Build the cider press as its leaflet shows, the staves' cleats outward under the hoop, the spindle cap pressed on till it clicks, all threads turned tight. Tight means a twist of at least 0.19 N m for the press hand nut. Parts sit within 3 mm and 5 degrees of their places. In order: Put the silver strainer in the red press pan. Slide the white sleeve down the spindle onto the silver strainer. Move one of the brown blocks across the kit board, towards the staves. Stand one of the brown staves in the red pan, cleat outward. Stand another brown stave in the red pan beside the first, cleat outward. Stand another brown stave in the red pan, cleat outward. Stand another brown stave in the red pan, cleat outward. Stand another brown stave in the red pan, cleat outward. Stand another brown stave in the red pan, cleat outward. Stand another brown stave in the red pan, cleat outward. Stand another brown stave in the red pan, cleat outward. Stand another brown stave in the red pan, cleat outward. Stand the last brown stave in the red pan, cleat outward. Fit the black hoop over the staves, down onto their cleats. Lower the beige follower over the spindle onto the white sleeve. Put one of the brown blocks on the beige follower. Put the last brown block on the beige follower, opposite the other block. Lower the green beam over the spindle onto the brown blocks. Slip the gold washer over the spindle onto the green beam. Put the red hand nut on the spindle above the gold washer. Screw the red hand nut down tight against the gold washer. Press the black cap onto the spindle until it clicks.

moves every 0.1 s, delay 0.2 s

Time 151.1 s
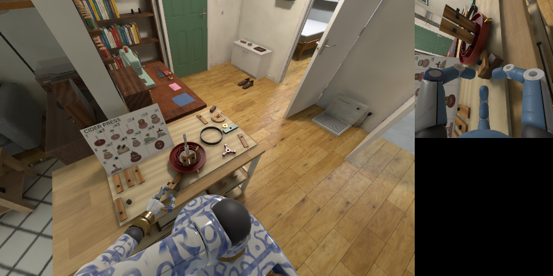C549 R452693331532539586486592464034t500475633i521512633m478513633e442596243

Re488484555
Re491487558
R500500501500500501500e494492552
Re498496530
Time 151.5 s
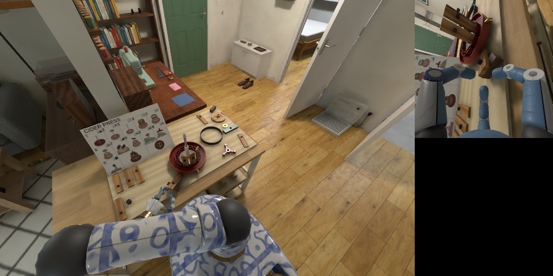C549 R451693331532539586487592464034t500475633i521512633m478513633e438590259

hold
hold
hold
Rt500505501i497498501m503498501
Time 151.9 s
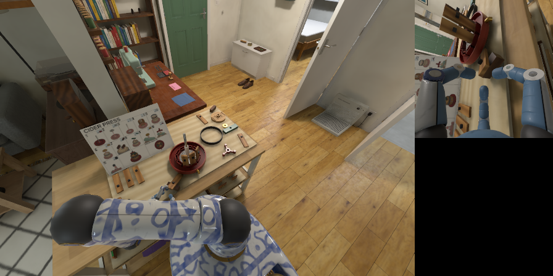C549 R451693331532539586486592464034t500475633i521512633m478513633e436587273

Rt500506501
Rt500507500i497498501m503498501
Rt500506500i497498501m503498501
Ri497498501m503498501
Ri497498501m503498501
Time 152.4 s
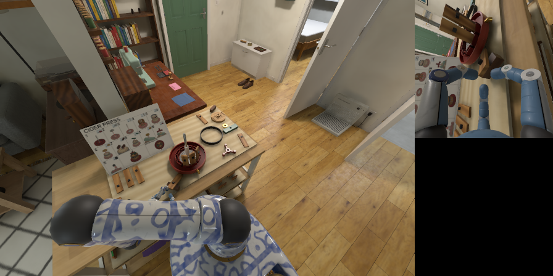C549 R451693331532539586486592464025t500482633i518511634m481511634e436587273

Rt500500501i496498501m503498501
Rm504498501
Ri498499501m502499501
Rt500499501i500500502m501500502
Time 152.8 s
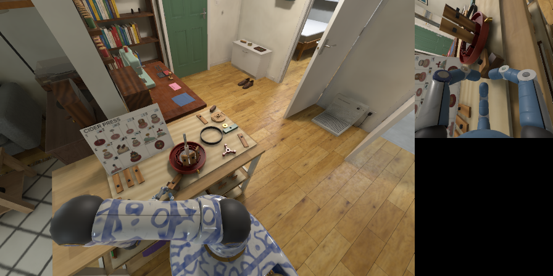C549 R451693331532539586486592464018t500485634i515509636m484509635e436587273

Rm499500502
Ri501501502m499501502
R500500501t500499502i503502504m497501504
R501502504501501499500m497502504
R503505507501502499500i503502503
R504506510t500500501i503502503m497502503
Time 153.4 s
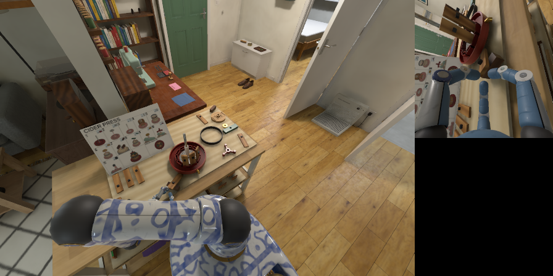C549 R451693332532539586486592464020t500483636i516509640m484509640e436588273

R504505512i503502503m497502503
R503503508t500499502i503502503m497502503
Rt500495506i503502503m497502503
R500500500t500494506i503501502m497502502
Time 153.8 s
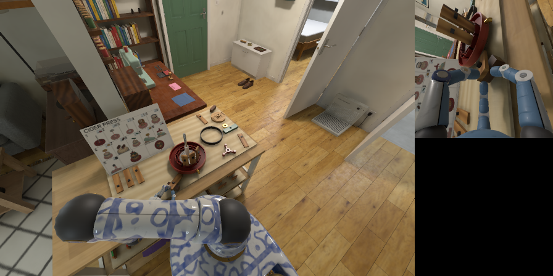C549 R453695335534538586486593465025t500483637i519511643m481511643e435590275

Rt500493506
Rt500503504i494497501m506497501
Rt500506503i494497501m506497501
Rt500507502i494497501m506497501
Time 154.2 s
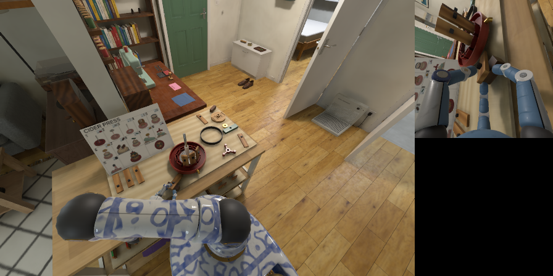C549 R453695336534538586486593465033t500477646i522513647m478513646e435591275

Rt500508500i493496500m507496500
Ri494496499m506496499
hold
Rt500505498i495496498m505495498
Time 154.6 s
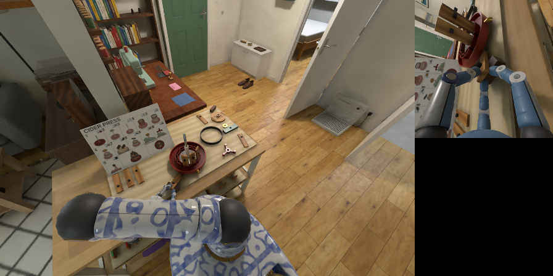C549 R453695336534538586486593465017t500485647i515509648m485509647e435591275

Rt500508497i494495498m506494498
Rt500510496i493494497m507492497
Rt500512495i494493497m507491497
Rt500514494m506491496
Rt500515493i497492496m505490495
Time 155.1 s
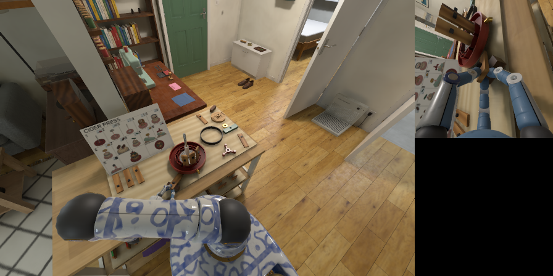C549 R453695336534538586486593465011t500486648i510508647m489508647e435591275

hold
R500499499
R498492494
R496482489
R496468490
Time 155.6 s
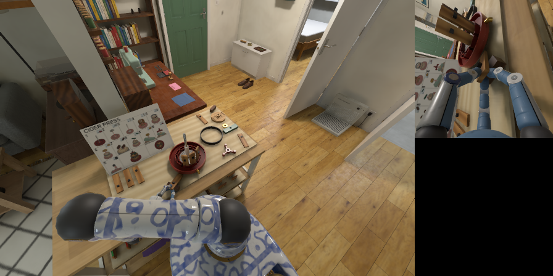C549 R453694335534538586486593465010t500487648i511508646m489507647e436589275

R498456494499500501500
R502448501496502506500
R507442509493504511500
R511439515490505514500
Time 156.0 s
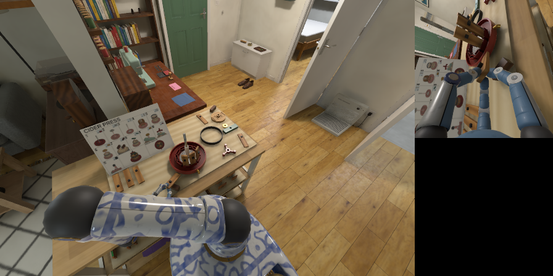C549 R452678332532542585482591462010t500487648i510508646m489507647e444571275

R513438519489506516500
R515439523488507517500
R518442528487508518500
R524449535485510518500
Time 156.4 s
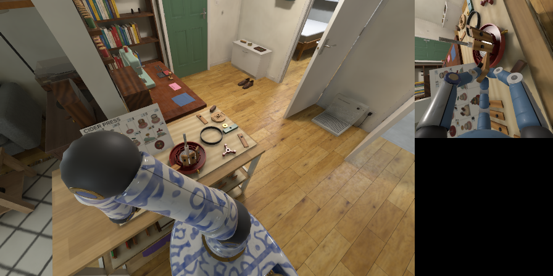C549 R456656338528560575463579451010t500487648i510508646m489507647e465547282

R529457542484511518500
R532469548484511517500
R535480552485511515500
R536490554485510513500
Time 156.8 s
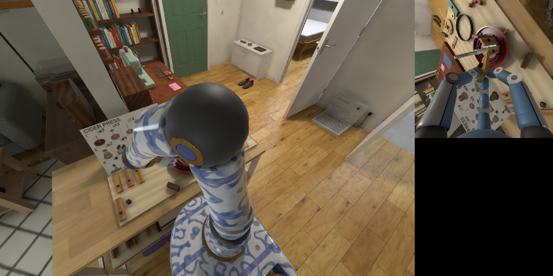C549 R468636355517584552434549443010t500487648i510508646m489507647e506530285

R538495555485510512500
R539498555485511512500
R538499554485511512500
R535501551486510511500
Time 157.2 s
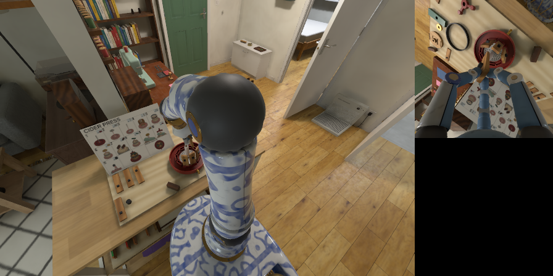C549 R482633374508594533419525446010t500487648i510508646m489507647e507530290

R532504547486510510500
R525512536486509508500
R518522525487509507500
R510536515487509507500
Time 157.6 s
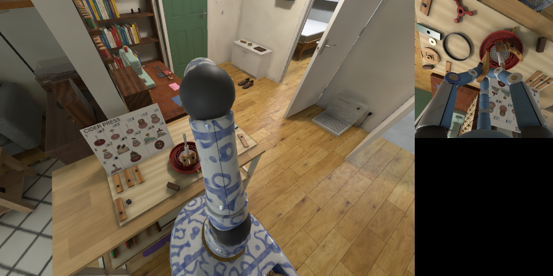C549 R497636396495600508409499458010t500487648i510508646m489507647e501540316

R505546508486509507500
R502545504487506508500e502532540
R501539504489503509500
R501531504491501510500
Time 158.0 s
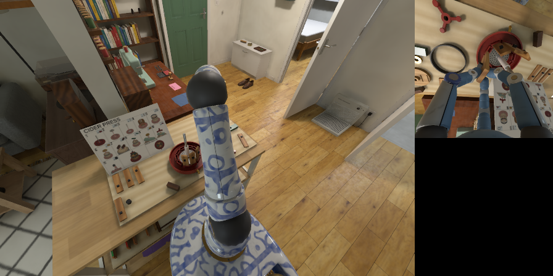C549 R499650400487599491406485470010t500487648i510508646m489507647e501549331

R502525504492499510500
R501514502
R500504501499500502500
hold
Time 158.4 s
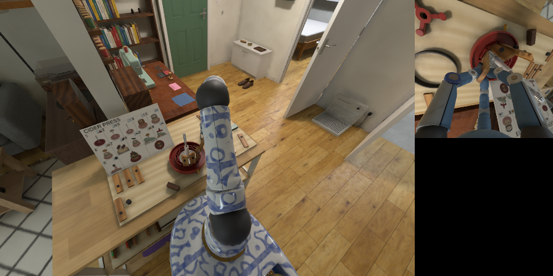C549 R499663401473594478409468474010t500487648i510508646m489507647e505563345

hold
hold
hold
hold
